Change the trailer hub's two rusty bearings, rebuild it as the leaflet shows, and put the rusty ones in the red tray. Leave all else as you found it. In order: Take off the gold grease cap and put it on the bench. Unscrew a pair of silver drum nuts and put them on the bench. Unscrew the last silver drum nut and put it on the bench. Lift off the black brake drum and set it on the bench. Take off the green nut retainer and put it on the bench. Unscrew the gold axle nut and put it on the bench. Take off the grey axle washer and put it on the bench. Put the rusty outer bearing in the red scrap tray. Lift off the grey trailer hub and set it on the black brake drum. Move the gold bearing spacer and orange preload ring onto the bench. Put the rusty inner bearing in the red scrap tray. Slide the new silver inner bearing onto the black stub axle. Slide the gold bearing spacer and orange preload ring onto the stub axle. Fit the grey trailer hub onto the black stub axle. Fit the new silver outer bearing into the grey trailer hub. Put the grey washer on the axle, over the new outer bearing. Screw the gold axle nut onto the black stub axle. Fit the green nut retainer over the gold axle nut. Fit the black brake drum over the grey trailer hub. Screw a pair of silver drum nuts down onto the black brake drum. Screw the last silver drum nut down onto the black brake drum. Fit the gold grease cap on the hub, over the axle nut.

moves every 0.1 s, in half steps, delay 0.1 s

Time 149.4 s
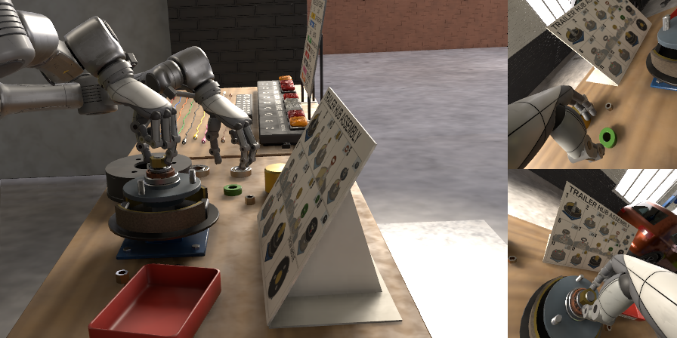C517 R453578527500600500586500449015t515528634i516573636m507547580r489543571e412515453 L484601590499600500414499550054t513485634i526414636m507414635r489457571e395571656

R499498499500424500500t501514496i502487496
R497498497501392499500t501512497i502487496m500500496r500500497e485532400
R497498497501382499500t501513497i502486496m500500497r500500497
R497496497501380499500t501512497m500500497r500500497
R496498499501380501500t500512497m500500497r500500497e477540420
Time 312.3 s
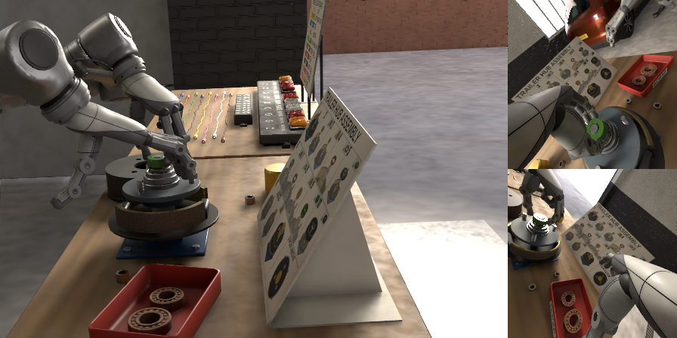C517 R452572457500600499587500549104t506461615i525642612m506642612r488643609e359514390 L454577527499600500413500550040t514478634i526422636m507422636r489453560e418557624

L499442501i500493500
L496438502r500501506
L497444500r500501506
L499458501r500501505
L499478501r500501504
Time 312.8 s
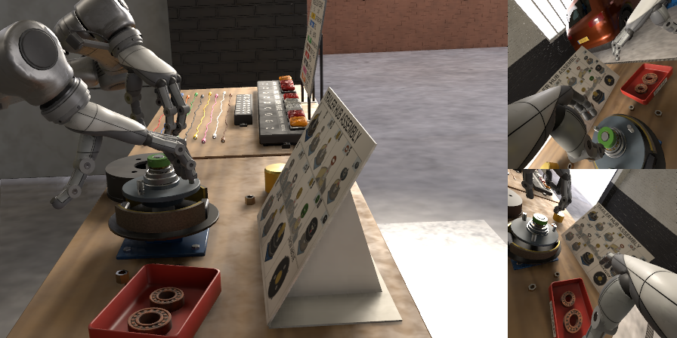C517 R452572457500600499587500549104t506461615i525642612m506642612r488643609e359514390 L454564527500600499414500551054t513485634i526414636m507414636r489456568e418549622

L497490503e499492501
Le499494501
hold
hold
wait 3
L497500506
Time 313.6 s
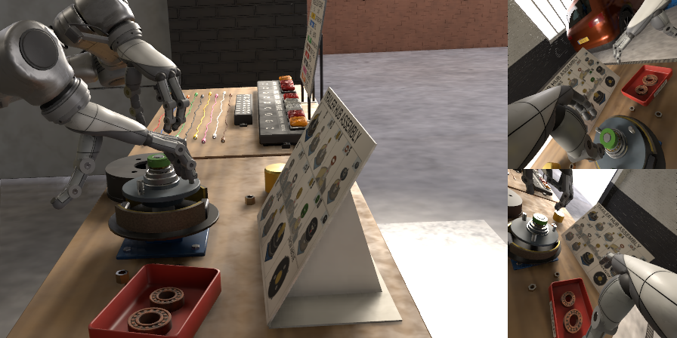C517 R452572457500600499587500549104t506461615i525642612m506642612r488643609e359514390 L454562527500600500414500551054t513485634i526414636m507414636r489456571e418546622

L499500507
hold
hold
hold
Le504512493
Le512544478
